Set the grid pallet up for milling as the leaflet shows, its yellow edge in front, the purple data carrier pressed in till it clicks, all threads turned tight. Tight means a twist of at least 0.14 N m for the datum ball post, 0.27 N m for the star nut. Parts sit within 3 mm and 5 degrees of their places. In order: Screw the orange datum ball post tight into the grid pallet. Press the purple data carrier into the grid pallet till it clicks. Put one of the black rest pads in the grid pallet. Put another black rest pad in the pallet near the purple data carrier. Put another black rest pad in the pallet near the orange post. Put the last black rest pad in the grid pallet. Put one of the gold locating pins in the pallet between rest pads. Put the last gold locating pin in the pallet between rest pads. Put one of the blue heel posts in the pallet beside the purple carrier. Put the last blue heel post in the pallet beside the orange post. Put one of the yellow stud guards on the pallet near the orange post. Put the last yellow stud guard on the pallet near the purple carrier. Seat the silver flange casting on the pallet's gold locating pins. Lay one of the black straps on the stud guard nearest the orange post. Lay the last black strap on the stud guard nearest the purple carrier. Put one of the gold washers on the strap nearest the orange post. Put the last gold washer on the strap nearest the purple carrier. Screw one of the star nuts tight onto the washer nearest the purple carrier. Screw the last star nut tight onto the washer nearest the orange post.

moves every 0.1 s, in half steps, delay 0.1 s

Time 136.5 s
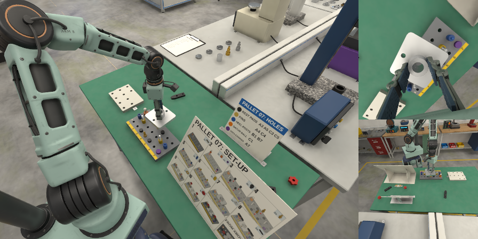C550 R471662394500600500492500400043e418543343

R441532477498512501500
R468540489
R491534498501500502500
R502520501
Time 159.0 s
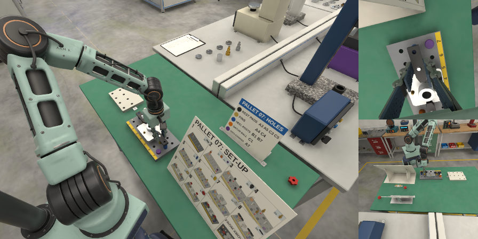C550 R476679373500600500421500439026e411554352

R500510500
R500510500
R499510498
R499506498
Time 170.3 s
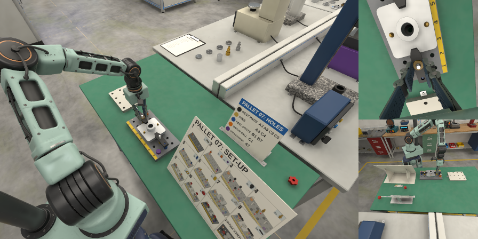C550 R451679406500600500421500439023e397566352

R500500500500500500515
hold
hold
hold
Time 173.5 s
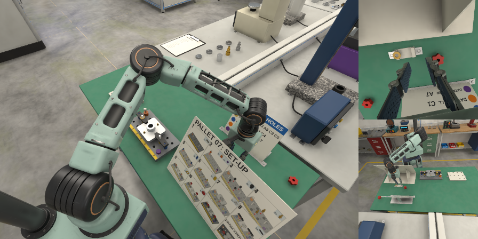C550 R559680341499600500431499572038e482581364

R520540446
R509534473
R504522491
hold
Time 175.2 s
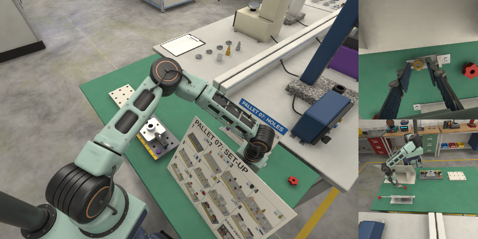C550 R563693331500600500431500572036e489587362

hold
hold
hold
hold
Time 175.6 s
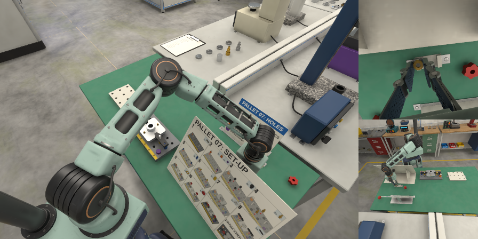C550 R563693331500600500431500572023e489587362

R501490502
R502470506
R503454526
R503452555e474488512
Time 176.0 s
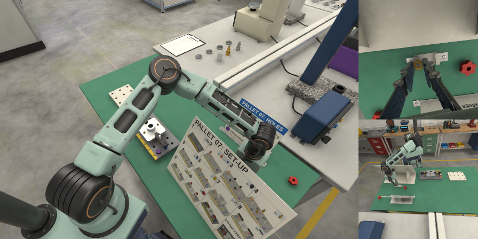C550 R564687333500600500431500572023e487584362

R496458580e462494519
R483468592e454492522
R469472594e446490524
R458476591e442490523
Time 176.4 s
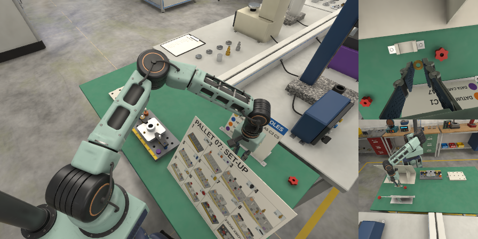C550 R560679352500600499431501572023e477582367

R448480588e437488520
R442480581e437490518
R435480577502498501500e432486516
R427482571501490502500e429484512
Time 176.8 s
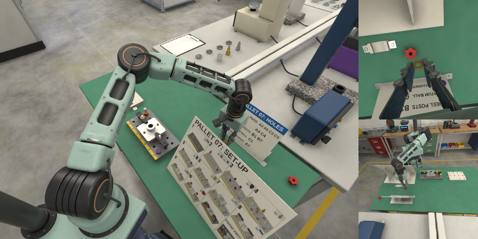C550 R547675370500600500431500572023e462580371

R423482564500470500500e429478506
R419480557500444500500e427468498
R410480549500424500500e424462491
R405480540501414502500e425458484
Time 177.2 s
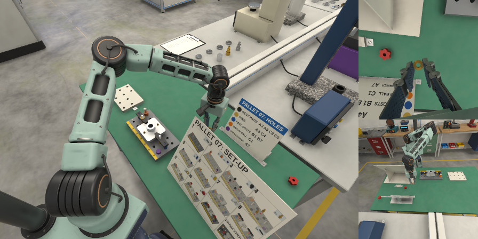C550 R529671382501600500409501541023e445573371

R403482530501410502500
R401482518498410501500
R398484508498412501500
R399484498498414501500e433446455
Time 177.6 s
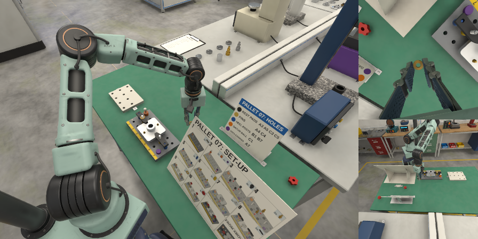C550 R507667387501600500403501474023e429562363

R401488487498430501500e434452450
R399494475501452502500e433456447
R405502465501474502500
R411514457
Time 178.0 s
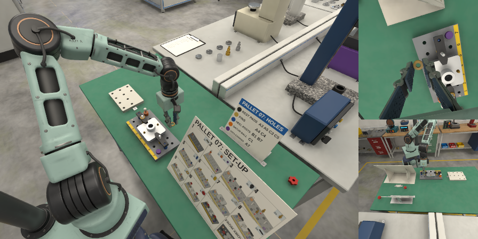C550 R486665381501600501420501439023e415552351

R433526461
R461534474
R482534487
R494524495
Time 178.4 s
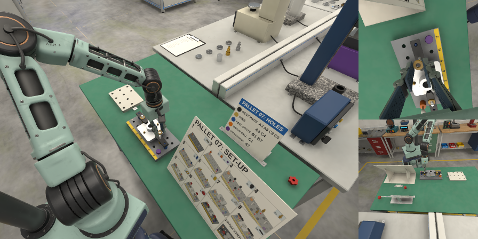C550 R476672375500600500421500439023e409550347

R500512500
hold
hold
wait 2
R498504499
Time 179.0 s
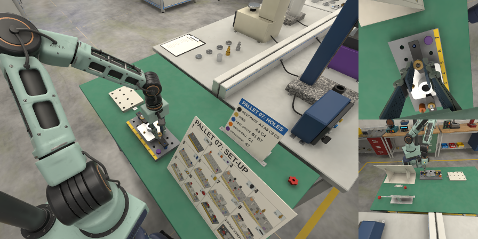C550 R476673375500600500421500439023e410551348

R498508499
R498510501
R500510500
R500510500
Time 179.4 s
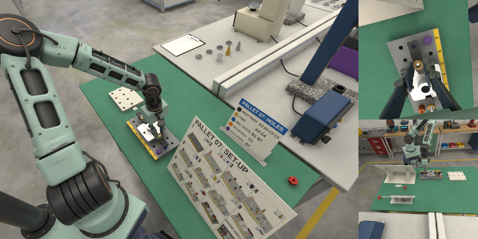C550 R475675375500600500421500439023e410552349

R500510500
R500512500
R500512500
R500512500
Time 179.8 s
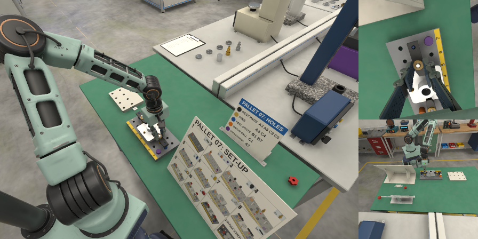C550 R475678375500600500421500439023e411553350

R499510498
R500506500
hold
hold
hold
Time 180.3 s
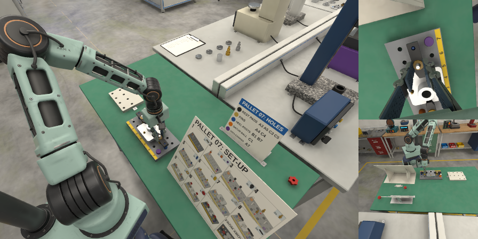C550 R475679375500600500421500439023e411554351

R500500500500500500529
Re492508502
hold
hold
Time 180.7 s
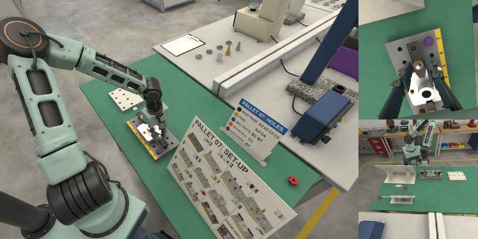C550 R475679375500600500421500439044e410555352

R500500500
hold
R500496500
R500476500
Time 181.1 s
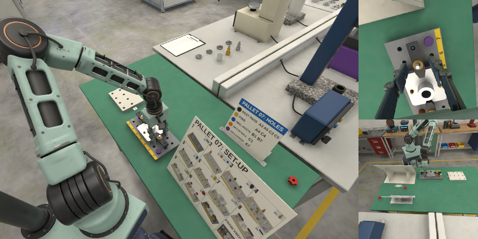C550 R475679375500600500421500439052e410554351

R505452503500498500500
R522434512500492500500
R545432527498482501500
R572446540498460501500
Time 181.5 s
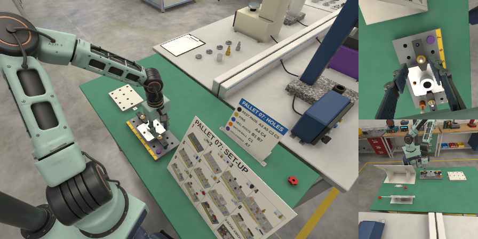C550 R480666378500600500425500434052e412549347

R590464547500438500500
R601482546500420500500e589506535
R604492543500408500500e595510533
R604500537502404499500e600512528
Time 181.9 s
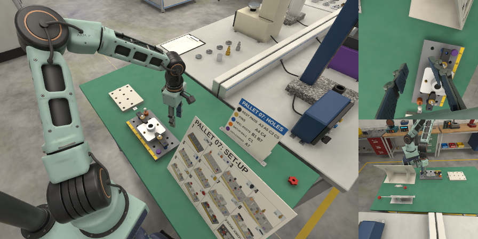C550 R501661388500600499473499404052e431550355

R606504528502404499500
R606510520502406499500
R607514511504406499500
R609520496503402497500e598522501
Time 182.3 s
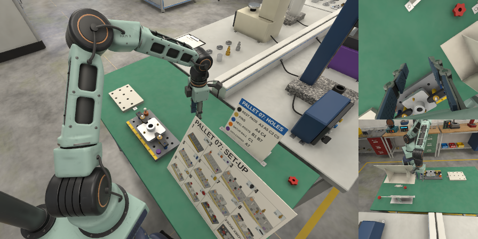C550 R524663393499600499543500410052e454554358

R603524481501404498500e592522494
R593528463502404499500e589516483
R583532443502404499500e582506472
R567536420501404498500e568494462
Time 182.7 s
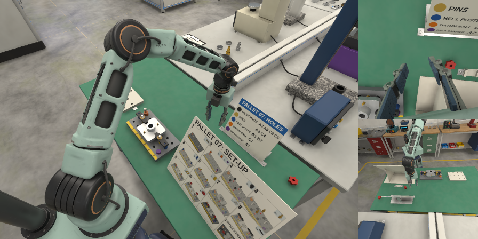C550 R545669385499600499592500462052e474558356

R545536410501410498500e556484457
R525540405502424499500e544482456
R509546408502444499500
R500550427499466498500
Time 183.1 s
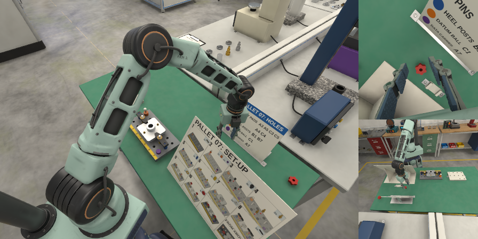C550 R552679365499600500599500517052e485555346

R496544456499486498500
R496534480
R498520494
R500510500
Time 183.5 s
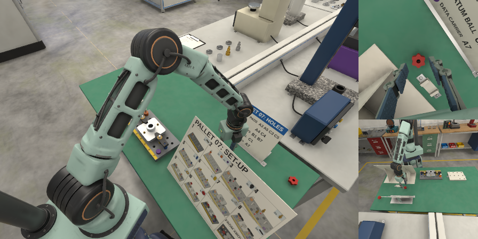C550 R551686359500600500597500523052e488556345

R500502500500500500500
hold
hold
R501520502
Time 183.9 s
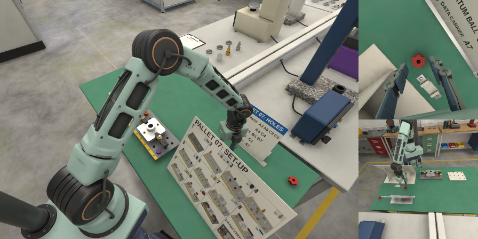C550 R551686359500600500597500523052e488556345

R503538503500502500500
R502538501
R501522502
R498510501
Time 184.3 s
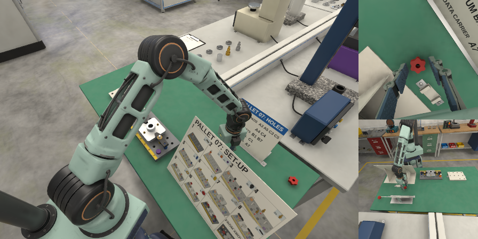C550 R551693360500600500597500522052e491560347

hold
hold
hold
R500500500500500500460
R500500500500500500460
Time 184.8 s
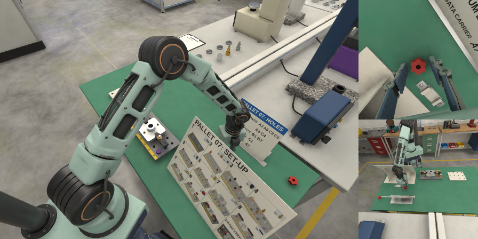C550 R551693360500600500597500522052e491560347

R500500500500500500460
R500500500500500500460
R500500500500500500464
hold
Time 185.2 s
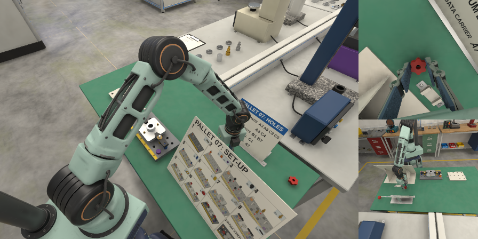C550 R551693360500600500597500522035e491560347

R500488500
R499468502
R486448517500492500500
R468438540498478501500e456466504
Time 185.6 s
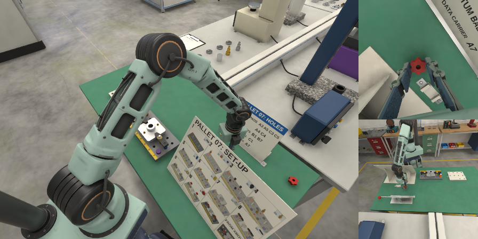C550 R550687361500600501597499525035e488556345

R454440557498456501500e450466506
R447448563500434500500e458466498
R443456562500420500500
R442462560500414500500
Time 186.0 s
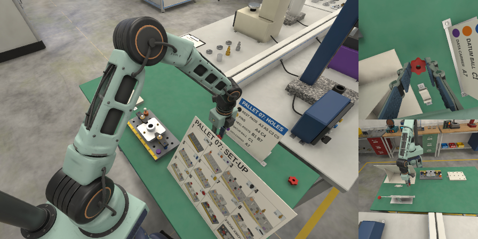C550 R539675374501600500576500564035e478549345

R436466558500410500500
R431468549501412502500
R426470538501412502500e470472482
R420472527500412500500
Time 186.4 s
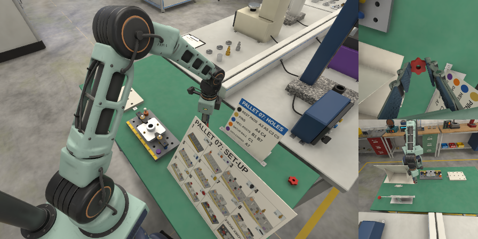C550 R524668384500600500519500598035e472542341

R415474514500410500500
R413476500498412501500
R412482490499412502500
R413486481499412502500
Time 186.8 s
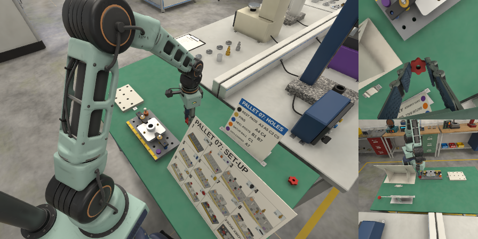C550 R505663385500600500453500588035e465534333

R421490477501418502500e492472452
R431496476500432500500e505478453
R438500478500440500500e517486458
R431508476499444502500e521490463
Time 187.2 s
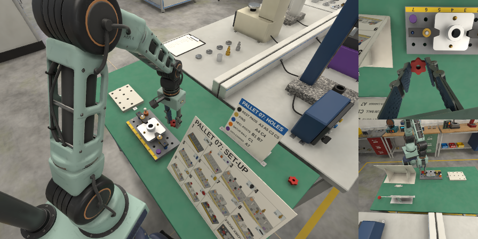C550 R489662380501600500413501550035e465529323

R423520472499452502500e516494475
R433532478501466502500e515502494
R459540487501484502500e520510511
R484536494e523514516
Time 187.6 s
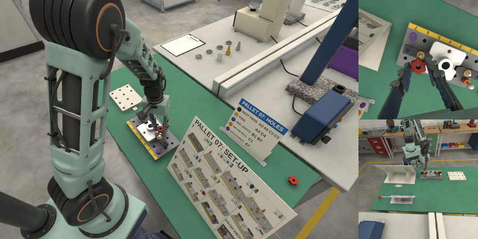C550 R476668375500600500403500526035e469529321

R496522499e519512509
R500510500e511506503
Re504502501
R500500500
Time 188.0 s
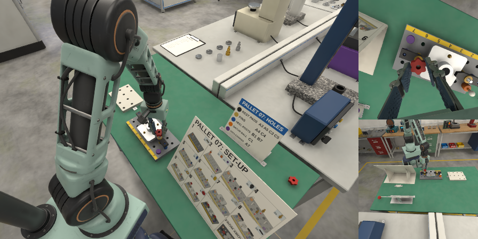C550 R476671375500600500403500526035e471531322

hold
hold
R500504500
R500508500
R498510501e512506505
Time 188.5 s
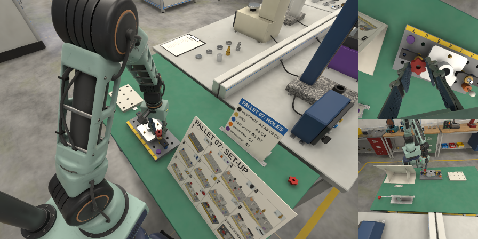C550 R475672375500600500403500526035e472531323

R500510500e516506504
R500512500e514508504
R499512498e512508505
R500510500e509506504
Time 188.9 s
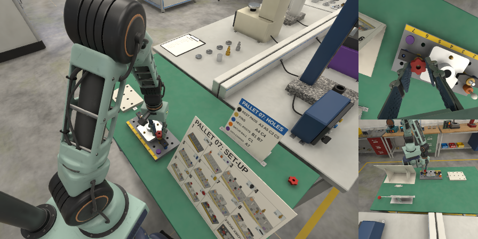C550 R475675375500600500403500526035e475533324

R500506500e507504502
Re502502501
hold
hold
R500502500500544500500
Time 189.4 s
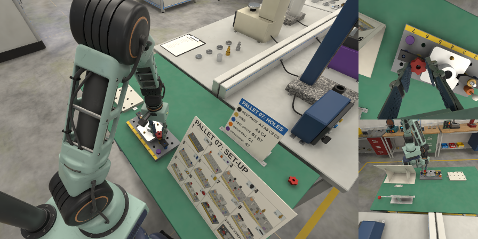C550 R475675375500600500403500526035e475533324

R500504500500588500500
R500504500499606498500
R500504500500608500500
R500504500500608500500
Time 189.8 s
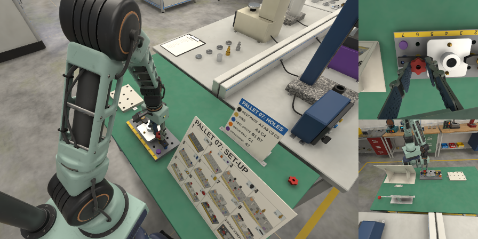C550 R475675375500600500437500577035e470532326

R500504500500606500500
R500504500500610500500
R500504500500608500500
R500504500500608500500
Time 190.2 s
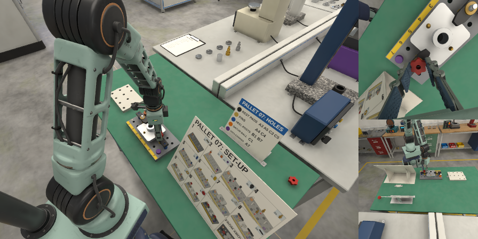C550 R475675375500600500511500599035e463531328

R500504500500608500500
R499504498500606500500
R499504498501610502500
R499504498501610502500
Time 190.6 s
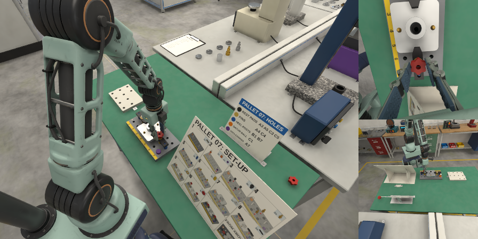C550 R475675375500600500579500561035e458531331

R499504498500608500500
R499504498498606501500e467504516
R499504498501610502500
R499504498501608502500
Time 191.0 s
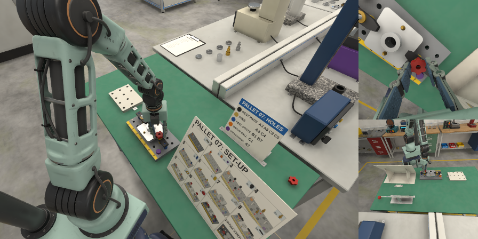C550 R475675375501600500599499485035e451532333

R499504498501608502500
R498504499501608502500
R498504499501606502500
R498504499501608502500
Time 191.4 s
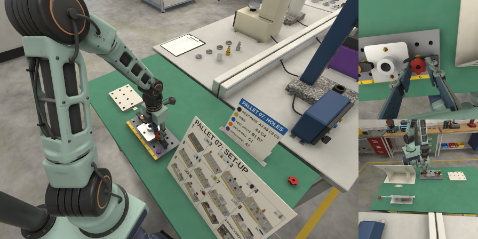C550 R476675375501600500557500418035e445533335

R498504499501606502500e466510518
R498504499501610502500
R498504499501608502500
R498504499501606502500
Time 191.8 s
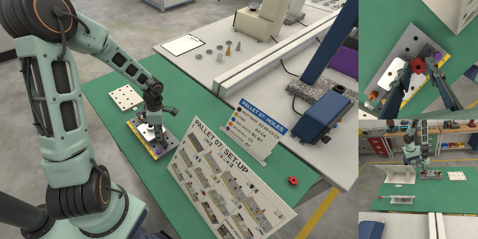C550 R476675375500600500481500402035e437535339

R498504499500606500500
R498504499500608500500
R498504499500610500500
R498504501500608500500
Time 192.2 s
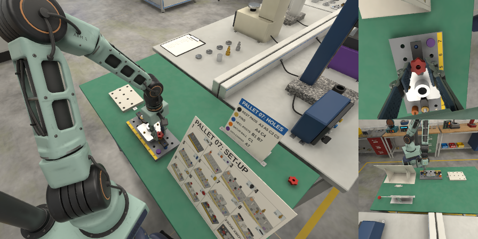C550 R476675375500600500417500445035e430538342

R498504501500610500500e456526519
R498504501500608500500
R498504501500600500500
R498504501500562500500
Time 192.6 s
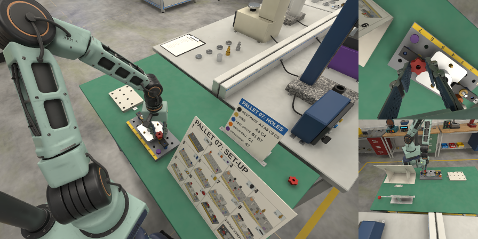C550 R475675375500600500402500521035e421543345

hold
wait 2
R500500500
hold
hold
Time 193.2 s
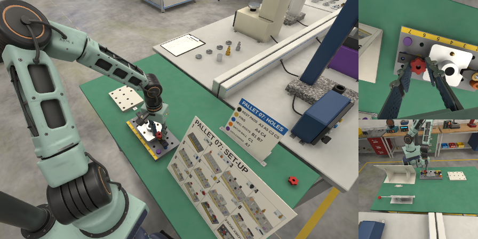C550 R475675375500600500408500539035e420544345

hold
R500500500500500500511
hold
hold
hold
